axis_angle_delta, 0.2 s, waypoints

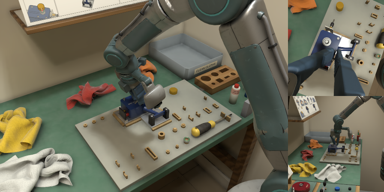R 584 -58 105, 5 -36 -93, -100 1 -6, 8. Base. Camera 13 436 695, 59 -53 -60, -66 -75 0

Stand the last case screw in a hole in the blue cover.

position: 0.2 -0.5 0.3; rotation: -0.97 -0.10 0.24 20.7; gripper: 0.8
base: 0.0 0.0 0.0
